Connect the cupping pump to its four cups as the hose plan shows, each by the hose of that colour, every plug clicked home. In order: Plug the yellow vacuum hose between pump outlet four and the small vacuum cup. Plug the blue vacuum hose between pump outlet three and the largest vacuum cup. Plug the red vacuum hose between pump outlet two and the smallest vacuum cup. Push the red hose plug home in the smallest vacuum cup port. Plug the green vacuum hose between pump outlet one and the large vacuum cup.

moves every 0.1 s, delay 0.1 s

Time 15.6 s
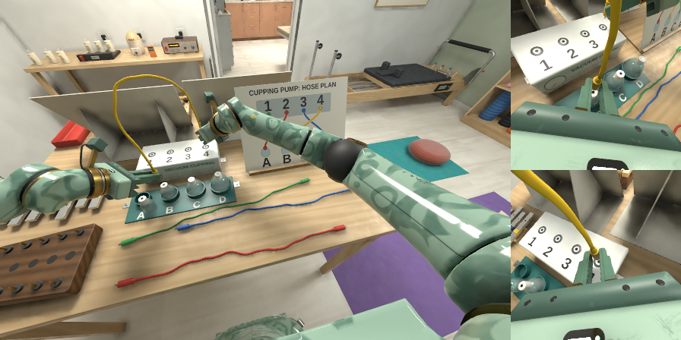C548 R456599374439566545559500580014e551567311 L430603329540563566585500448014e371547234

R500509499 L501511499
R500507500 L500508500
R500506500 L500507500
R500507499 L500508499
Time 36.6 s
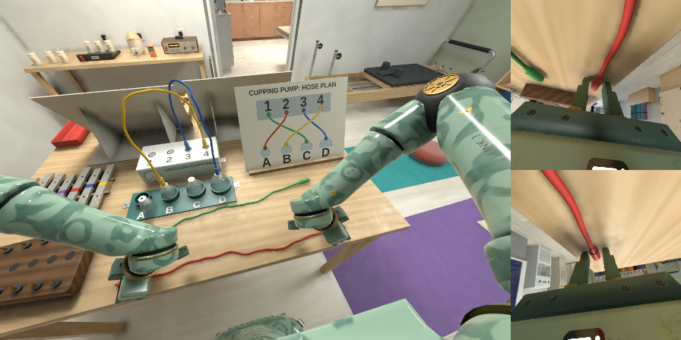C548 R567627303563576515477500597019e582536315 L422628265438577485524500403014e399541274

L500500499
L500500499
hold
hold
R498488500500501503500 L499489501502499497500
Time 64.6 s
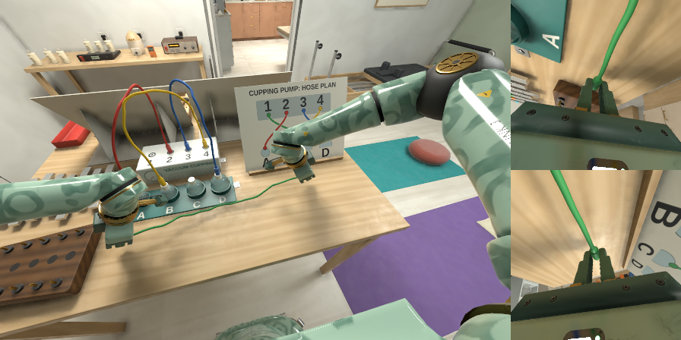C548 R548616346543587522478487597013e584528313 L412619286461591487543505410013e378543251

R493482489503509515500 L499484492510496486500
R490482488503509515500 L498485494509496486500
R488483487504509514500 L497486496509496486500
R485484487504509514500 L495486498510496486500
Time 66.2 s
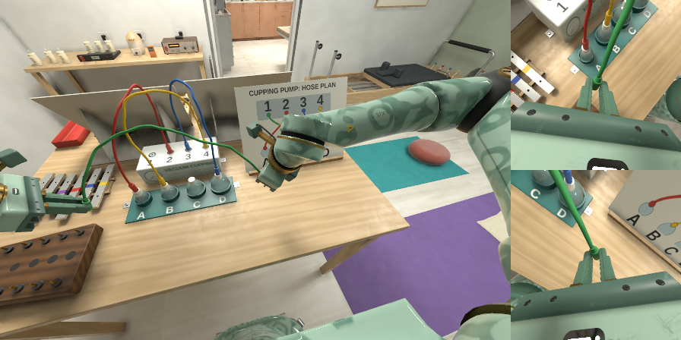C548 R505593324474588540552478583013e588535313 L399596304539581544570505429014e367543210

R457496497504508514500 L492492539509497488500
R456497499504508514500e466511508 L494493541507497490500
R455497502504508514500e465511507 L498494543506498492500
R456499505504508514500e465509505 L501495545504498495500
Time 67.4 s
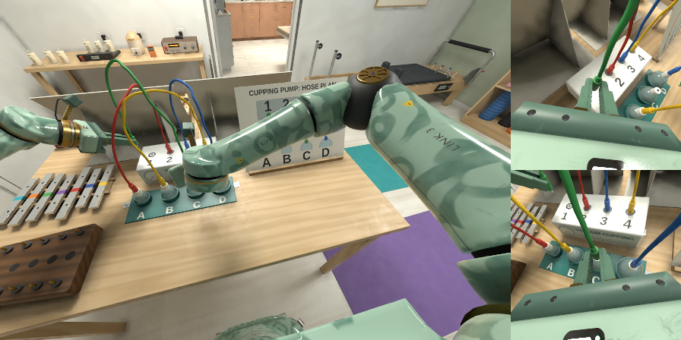C548 R453593335452564560578500562013e546536315 L406593360552563557574500433014e384550258

R498507504 L505508503
R501505500 L502505499
hold
hold
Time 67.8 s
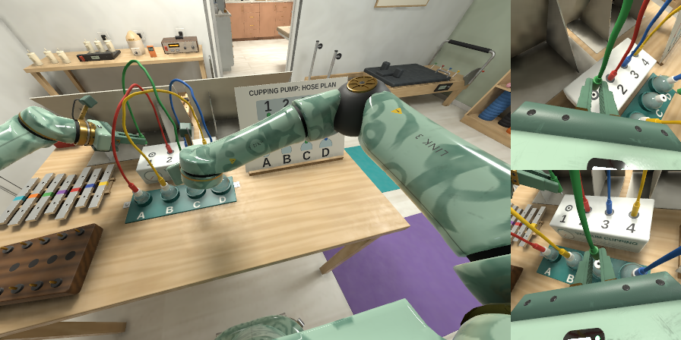C548 R451596337452564560578500562013e546538315 L408595362552563557574500433014e385551259

hold
R500499500
hold
hold
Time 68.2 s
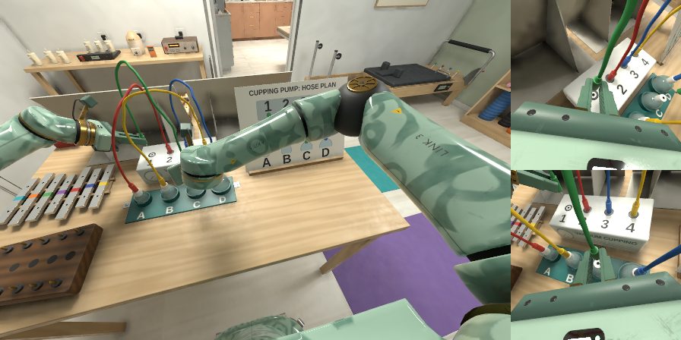C548 R451596337452564560578500562013e546538315 L408595362552564557574500433014e385551259

R500500499 L500501499501500500500
R499506498501500501500e496498499 L501507498502500499500
R499513497e492493498 L501514496503500498500
R499514497e489491497 L501516496503500497500
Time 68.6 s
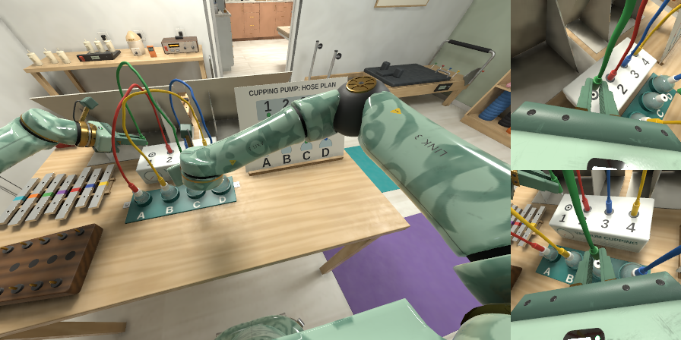C548 R451598336452563561578500562013e544537314 L408598362552562558574500433014e384554258

R500513498e488490496 L500514497
R501510499e489490496 L500511498501499499500
R501508499e494496498 L501509499
R501507499e496500499 L501508499
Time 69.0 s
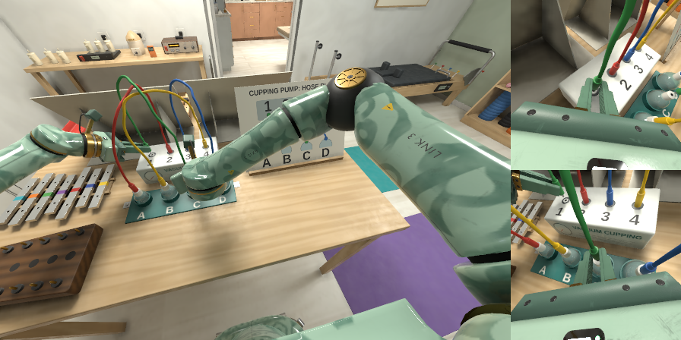C548 R451603336452563561578500562013e540534313 L409604361554559560575500434014e384558257

R500506499e497500499 L500507500
R500507499499500499500e497501499 L500507500499500501500
R500511499e496505499 L500511500
R500514499498500499500 L500514500498500502500
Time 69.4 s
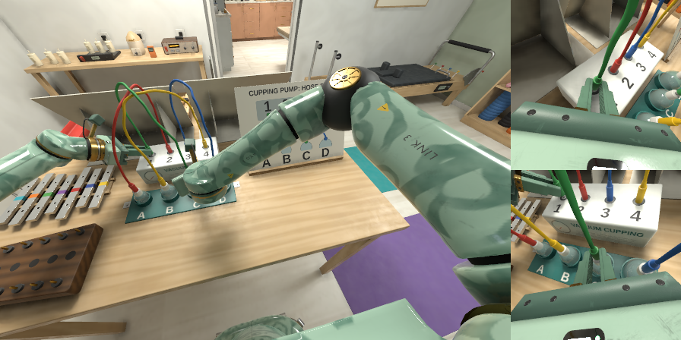C548 R450606336452563561578500562013e538534313 L409606361554559560575500434014e385559258

R500516500497500498500 L500516500
R500515500 L500516500
hold
hold
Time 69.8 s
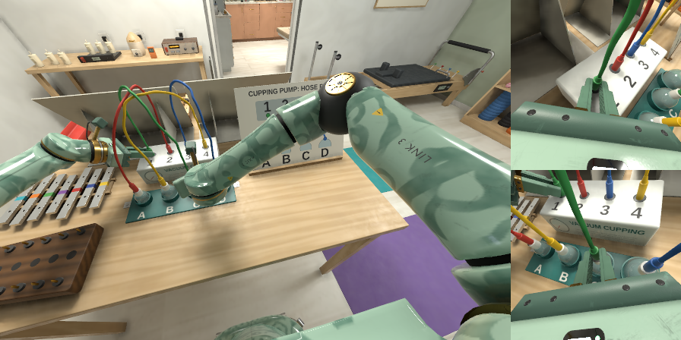C548 R450607337451562562578500562013e538536314 L408608362553559561575501434014e385560259

R500506500498500498500e497497499 L500505500498501501500
R500501500499500499500e496490498 L500499500499501500500
R500500500e499493499 L500497500
Re501499500
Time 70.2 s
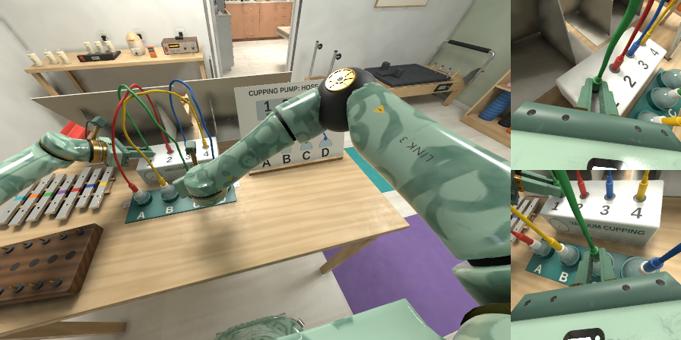C548 R451607336452562561578500562013e537533312 L409608361554559560574500433013e385559257

R501500500
hold
R500500500500500500519 L500497500501500500519
hold
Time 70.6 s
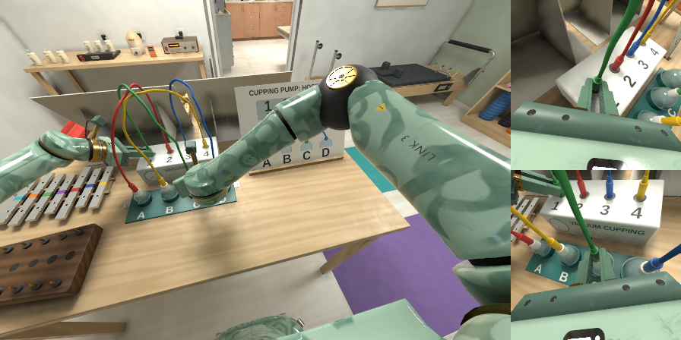C548 R451607336452563561578500562013e538533312 L409608361554560560574500433014e386559257

hold
hold
R502499498500500500518 L500500498500500500518
R508494492e501487499 L496497494
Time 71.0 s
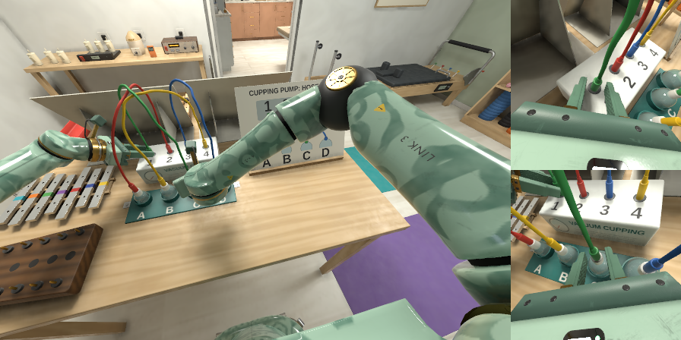C548 R451607336452563561578500562047e538533312 L409607361554559560574501433047e385559257

R516488485499499498500e504476498 L491494489
R524485480498497494500e513471499 L487490484
R532484477498495491500e518467498 L483486481
R538486478497494489500e522467497 L481484479
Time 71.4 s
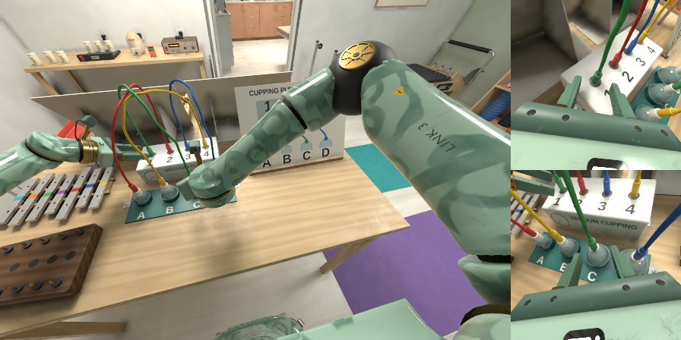C548 R459602329453566558576497565050e543521312 L404604356553559560574501433050e380557251

R541487480496493488500e525468496 L479482477
R543489482496493488500e528469494 L477482476
R545490483496493487500e528471492 L477483477
R546492485496493487500e528473490 L477484477
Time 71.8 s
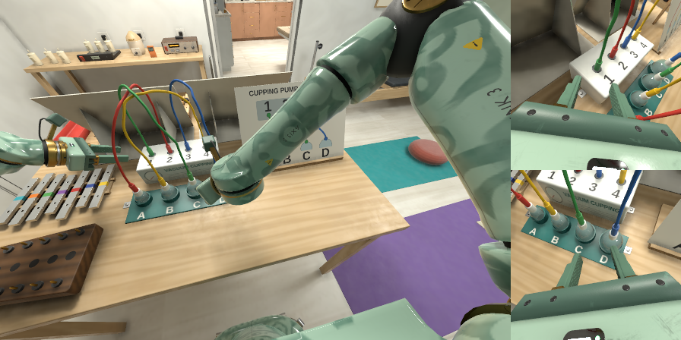C548 R477597321460576550567487573050e555508309 L394596346553559560575501433050e374553240

R546493487496493487500 L477484477
R545494488496493488500 L477484479e493489481
R544495489497493489500 L479486482e495490485
R538497491498495492500e528490491 L483489485e496494489
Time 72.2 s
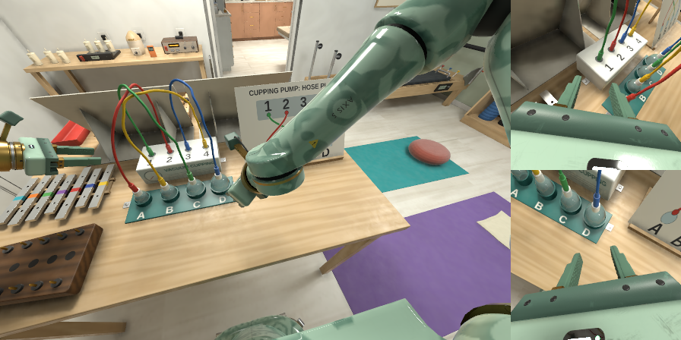C548 R497594316469585543556480580050e568498304 L384590336553559560575501433050e371548232

R529498494498498495500e528501497 L488493488e497496492
R516499497e518503499 L493496494
R505500499 L498498498
hold
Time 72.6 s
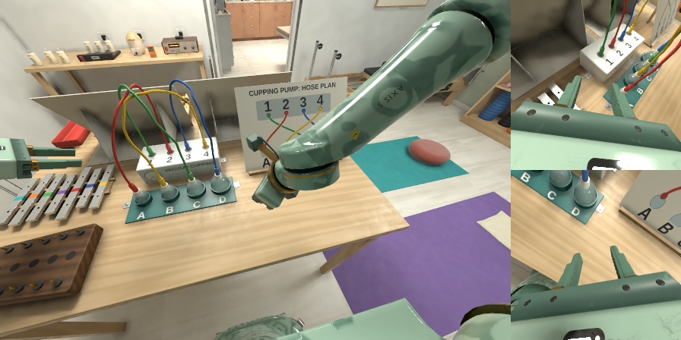C548 R507593314473588540552478583050e575498303 L379587332554559560574500433050e369547230

hold
hold
hold
hold
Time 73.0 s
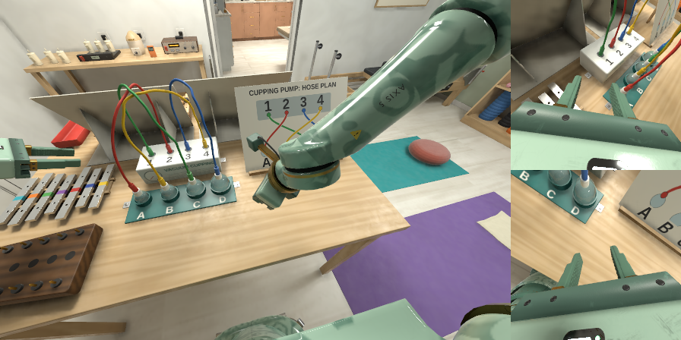C548 R507593314473588540552478583050e575498303 L380586332554559560574500433050e370547230

hold
hold
hold
hold
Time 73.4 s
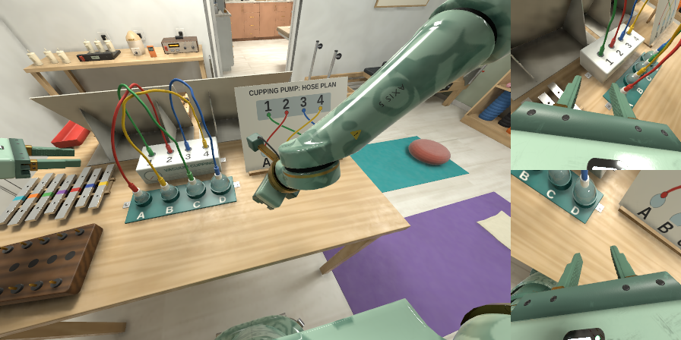C548 R507593314473588540552478583050e575498303 L380587332554559560574500433050e370547230

hold
hold
hold
hold
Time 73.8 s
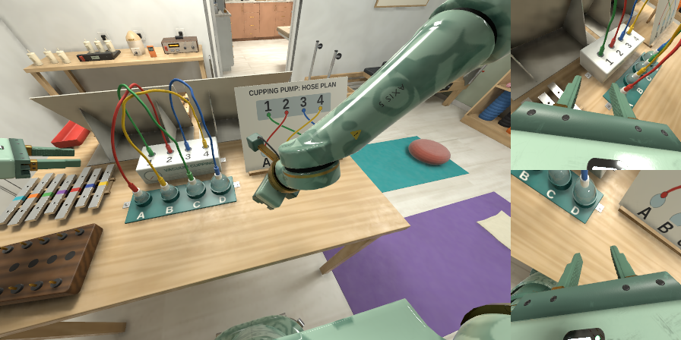C548 R507593314473588540552478583050e575498303 L380587332554559560574500433050e370547230

done
